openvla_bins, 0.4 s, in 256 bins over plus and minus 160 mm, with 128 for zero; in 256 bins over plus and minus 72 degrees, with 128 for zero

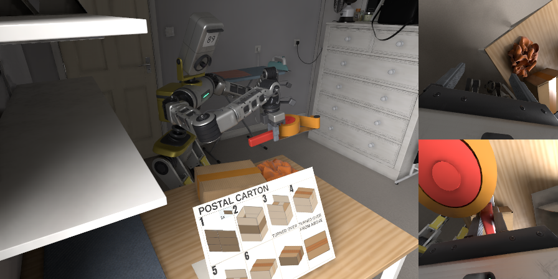R 264 -13 1098, 19 85 49, 35 41 -84, 22. L 350 -138 1417, 19 96 20, -34 26 -91, 100. Base. Camera 1495, -2 -90 -44

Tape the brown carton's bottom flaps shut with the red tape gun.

128 128 128 128 128 128 1 128 128 128 128 128 128 231 128 128 109
